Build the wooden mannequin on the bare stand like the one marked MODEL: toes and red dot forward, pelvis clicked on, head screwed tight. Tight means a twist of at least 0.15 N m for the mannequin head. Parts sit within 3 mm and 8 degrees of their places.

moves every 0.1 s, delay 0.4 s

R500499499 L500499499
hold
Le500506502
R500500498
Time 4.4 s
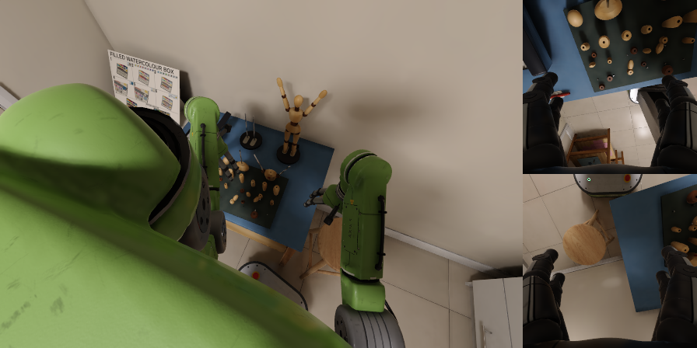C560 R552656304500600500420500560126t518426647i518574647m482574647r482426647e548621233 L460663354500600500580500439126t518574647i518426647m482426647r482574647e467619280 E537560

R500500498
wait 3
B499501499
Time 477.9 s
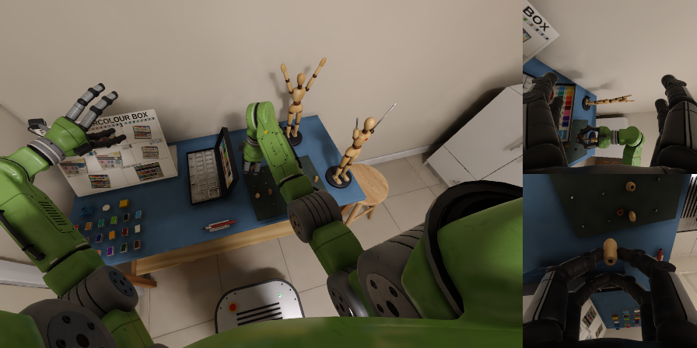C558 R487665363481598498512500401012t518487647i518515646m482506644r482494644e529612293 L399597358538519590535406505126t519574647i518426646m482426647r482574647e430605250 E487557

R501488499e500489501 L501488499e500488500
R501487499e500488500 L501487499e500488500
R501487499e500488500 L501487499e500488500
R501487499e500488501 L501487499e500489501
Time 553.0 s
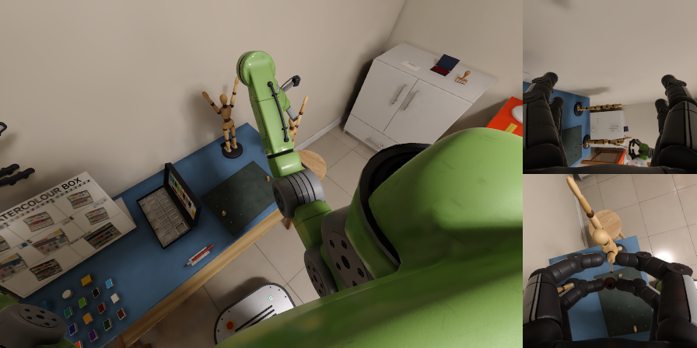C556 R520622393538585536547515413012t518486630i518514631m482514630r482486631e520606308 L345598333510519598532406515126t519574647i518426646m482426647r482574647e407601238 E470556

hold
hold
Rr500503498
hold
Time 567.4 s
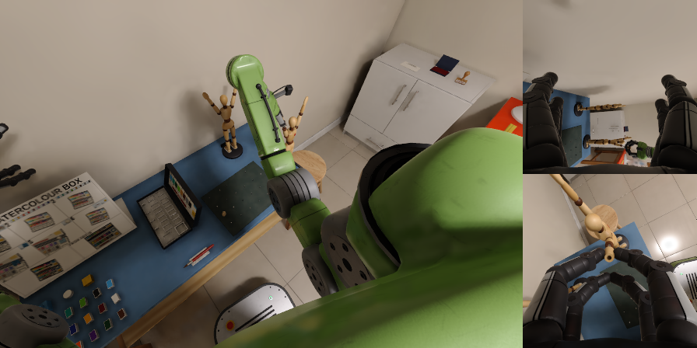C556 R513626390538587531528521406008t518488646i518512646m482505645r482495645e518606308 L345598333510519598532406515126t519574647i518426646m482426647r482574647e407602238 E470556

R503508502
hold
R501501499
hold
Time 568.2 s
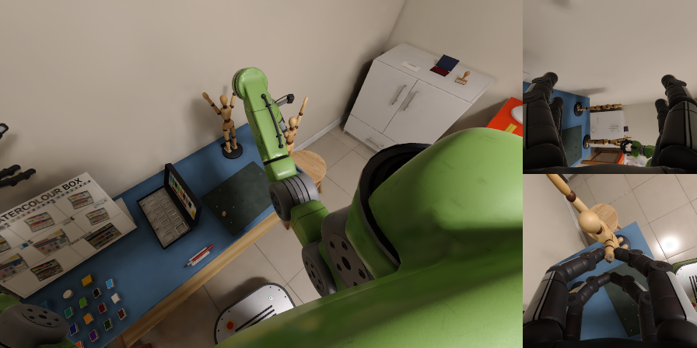C556 R515635393538587531528521406008t518488646i518512646m482505645r482495645e519612308 L345598333510519598532406515126t519574647i518426646m482426647r482574647e407602238 E470556

Rt500499500i500501500m500501500r500499500
Rt500498500i500502500m500502500r500498500
Rt500498500i500502500m500502500r500498500
Rt500495500i500505500m500507500r500493500
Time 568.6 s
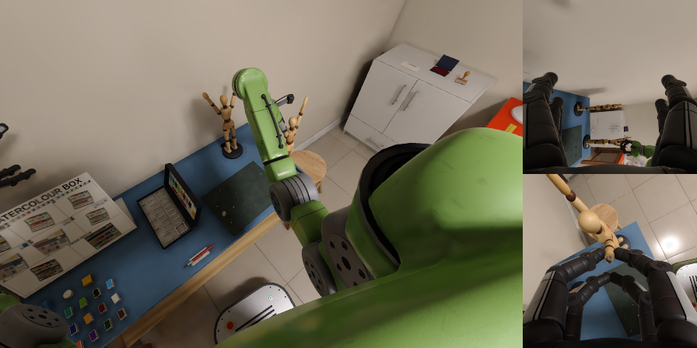C556 R515635393538587531528521406009t518488646i518512646m482506646r482494646e519612308 L345598333510519598532406515126t519574647i518426646m482426647r482574647e407602238 E470556

Rm500509500r500491500
Rt500498500i500502500
Ri500501500m500505501r500495501
R501497499
R498487496r500498500
R493478490500499501500i500501500m500502500r500498500
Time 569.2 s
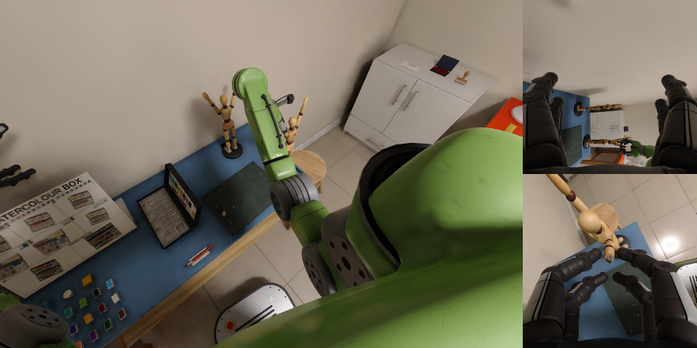C556 R515635393538587531528521406019t518482647i518517646m482512646r482488646e519612308 L345598333510519598532406515126t519574647i518426646m482426647r482574647e407602238 E470556

R480480479498497502500
R468492468497496502500m500501500
R460510461495494503500
R457527460494493504500
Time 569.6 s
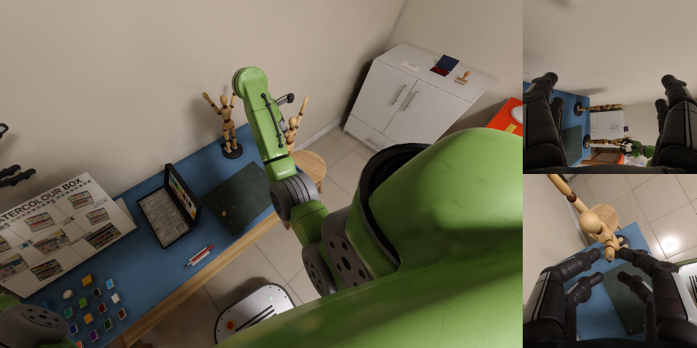C556 R515633392538587531528521406020t518482647i518518646m482517647r482483647e519611308 L345598333510519598532406515126t519574647i518426646m482426647r482574647e407602238 E470556

R458539462493493504500
R461545464492493504500e496515482 Le499501501
R464550467492492504500
R468553470492492504500
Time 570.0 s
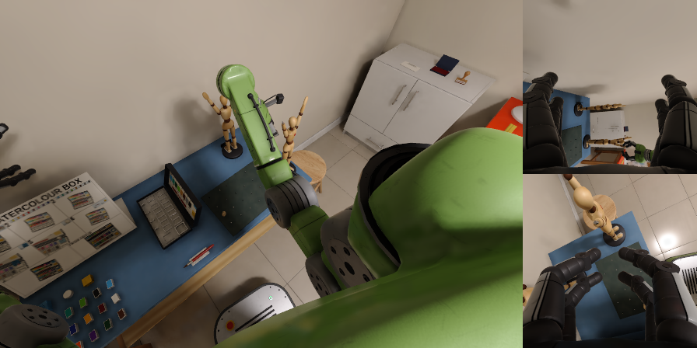C556 R503630381533589530533519407021t518482647i518519646m482519647r482481647e516608302 L345598333510519598532406515126t519574647i518426646m482426647r482574647e407602238 E470556

R471556473493493504500
R473559475493493504500
R476561478493492504500
R478563481492492504500
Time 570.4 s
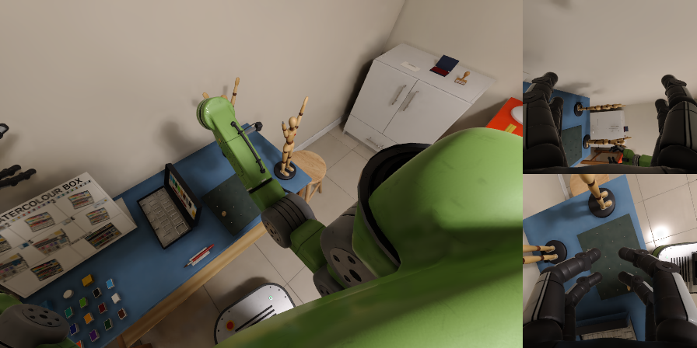C556 R486648367526593525542512410021t518482647i518519646m482519647r482481647e515615294 L345599333510519598532406515126t519574647i518426646m482426647r482574647e407602239 E470556

R478564483493492504500
R477562484495493503500
R478559484498493502500
R481553486500493502500
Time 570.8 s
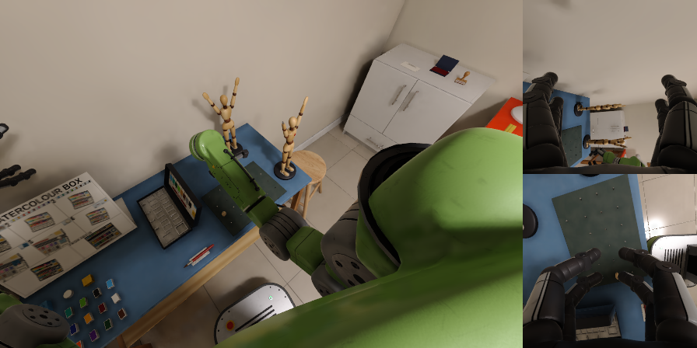C556 R474672356520596517551505414021t518482647i518519646m482519647r482481647e514626291 L345599333510519598532406515126t519574647i518426646m482426647r482574647e407602239 E470556

R488542491500495502500
R495528496
R499514499
hold
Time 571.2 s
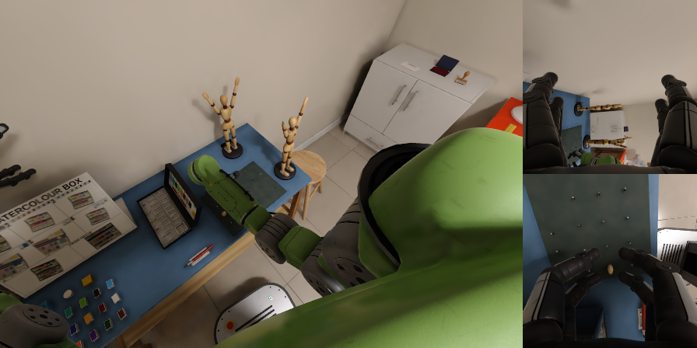C556 R465697349517598511559499419021t518482647i518519646m482519647r482481647e511632290 L345599333510519598532406515126t519574647i518426646m482426647r482574647e407602238 E470556

hold
hold
R502506499
R502512499
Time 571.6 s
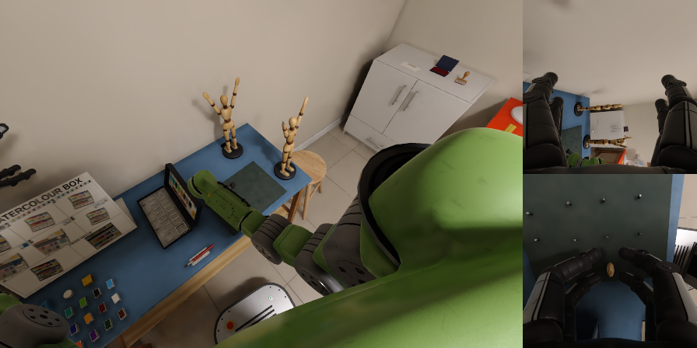C556 R461710347516598512562499422021t518482647i518519646m482519647r482481647e509634290 L345599333510519598532406515126t519574647i518426646m482426647r482574647e407602238 E470556

R502514499500499500500
R501511500
R501508499
R501505499t500503500i500497500m500497500r500503500
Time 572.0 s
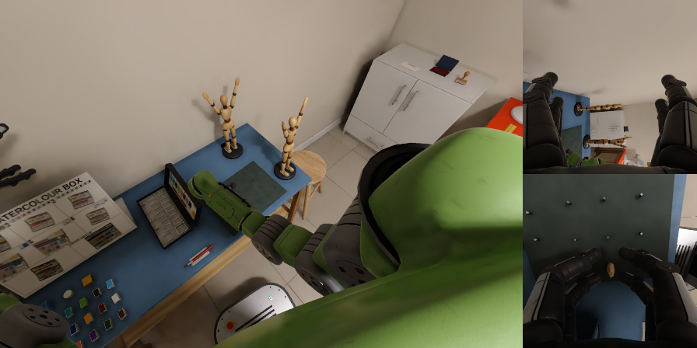C556 R461711347515598512563500422021t518482647i518519646m482519647r482481647e509634290 L345599333510519598532406515126t519574647i518426646m482426647r482574647e407602239 E470556

Rt500505500i500495500m500495500r500505500
Rt500505500m500495500
Rt500505500i500495500m500495500r500505500
Rt500505500i500495500m500495500r500505500
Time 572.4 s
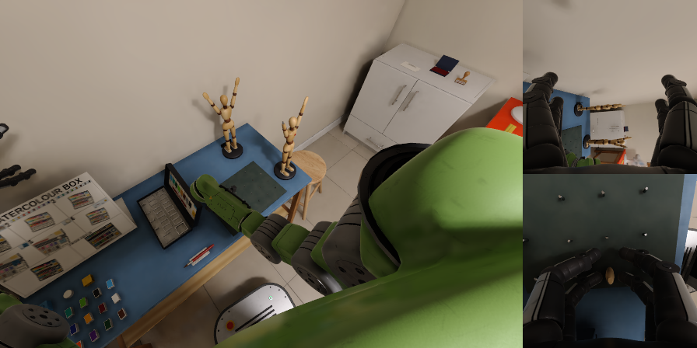C556 R461717347515598512563500422021t518482647i518519646m482519647r482481647e508634291 L345599333510519598532406515126t519574647i518426646m482426647r482574647e407602238 E470556

Rt500505500i500495500m500494500r500505500
Rt500505500i500495500m500499500r500501500
Rt500505500i500495500m500500499r500500499
R501499500t500504500i500495500r500500499
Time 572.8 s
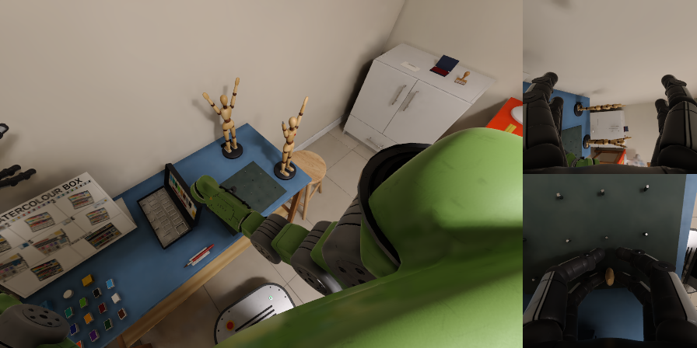C556 R461717347515598512563500423011t518487647i518514647m482514647r482486647e508635291 L345599333510519598532406515126t519574647i518426646m482426647r482574647e407602239 E470556

R501495500t500501500i500499500m500496499r500504499
R502489500t500504498i500494497m500490497r500509497
R503480500501500499500t500503498i500495497m500491498r500508498
R506471501502499498500t500506496i500490495m500487495r500512495
